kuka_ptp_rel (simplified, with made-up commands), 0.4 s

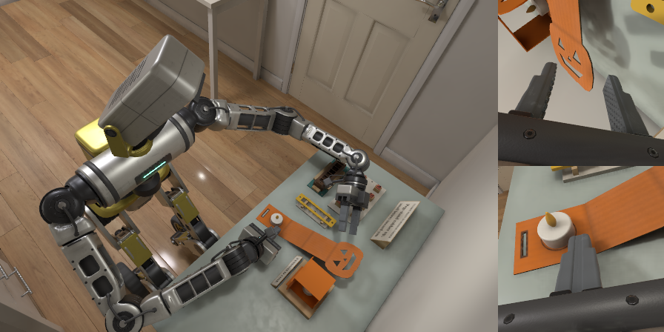R joints 60 13 -72 91 -96 42 -26, 420 175 16, 2 87 -49, 100 -2 0, 0. L joints 56 56 -43 70 -57 65 160, 584 296 78, 45 -78 -43, 46 61 -64, 50. Torso joints 266. Base. Camera 604 -254 944, -35 48 -80, 75 66 7

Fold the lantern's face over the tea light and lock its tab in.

L: PTP_REL {A1 -0.14, A2 0.09, A3 -0.30, A4 0.40, A5 -0.11, A6 -1.52, A7 2.60}
